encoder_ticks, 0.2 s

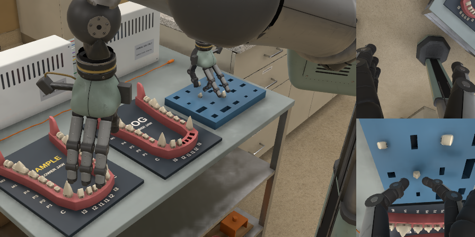R joints 55 80 -97 89 -49 -5 -52, 351 -554 79, -1 0 -100, -86 51 1, 22, tips 0 -21 145, 23 102 129, 0 19 147, -23 101 131. L joints 133 60 -129 126 -78 17 -119, 425 316 403, 0 0 -100, 0 -100 0, 126, tips 0 76 145, 23 -74 147, 0 -74 147, -23 -74 147. Torso joints 902. Base. Camera 203 929 882, 13 -83 -54, -98 -18 5
2671,2954,945,3056,1495,1990,1454,22,0,-21,145,23,102,129,0,19,147,-23,101,131,3563,2726,586,3477,1158,2237,690,126,0,76,145,23,-74,147,0,-74,147,-23,-74,147,902,0,0,2048

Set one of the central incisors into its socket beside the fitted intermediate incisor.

2669,2955,945,3058,1498,1988,1456,22,0,-21,145,23,102,130,0,19,147,-23,103,129,3563,2725,586,3477,1158,2237,691,126,0,76,145,23,-74,147,0,-74,147,-23,-74,147,902,0,0,2048
